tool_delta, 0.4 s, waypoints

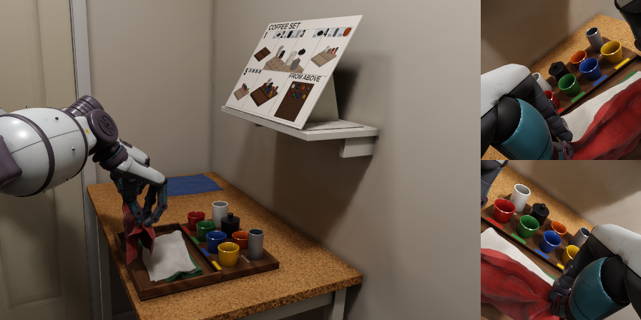R -219 397 915, 0 100 0, 88 0 48, 0, tips 21 48 153, 31 59 154, 5 59 154. L -291 395 1076, 0 100 0, -94 0 -33, 0, tips 21 -41 152, 29 -59 154, 6 -58 153. Base. Camera 570, 1 26 97, 100 -4 0

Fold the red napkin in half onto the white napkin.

R500500504t505529487i498482491m502491495 L499500503t503475492i500517491m501506496 B500500500
